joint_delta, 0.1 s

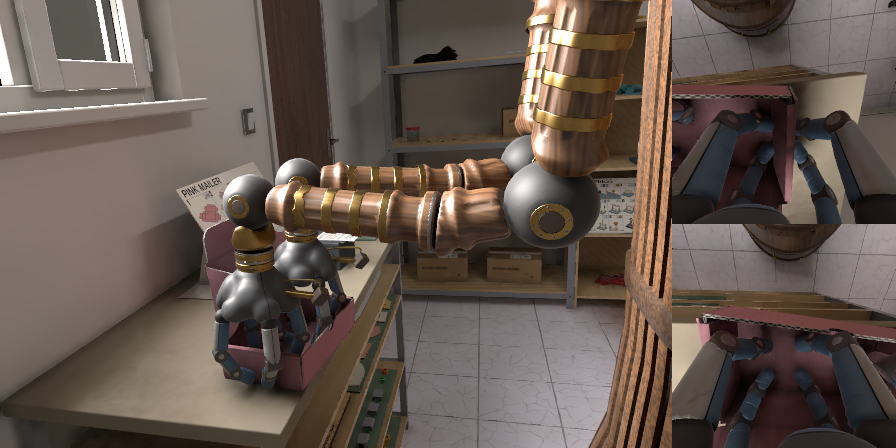R joints -78 9 59 92 -8 -94 -28, 538 -20 22, 5 1 -100, 68 73 4, 51, tips 0 -35 178, 36 -1 179, 0 36 179, -36 0 179. L joints -83 12 79 94 -13 -94 -48, 559 129 20, 4 3 -100, -64 77 0, 35, tips 0 25 176, 31 -1 177, 2 -30 177, -23 0 175. Torso joints 578. Base. Camera 202 806 454, 29 -92 -25, -96 -28 -8

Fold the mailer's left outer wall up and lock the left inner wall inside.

R495492500497506515506503t500497502i501499501m500500500r500500500 L501497500497495506501483t500497498i487502495m498515494r506500497 T499 B500500500
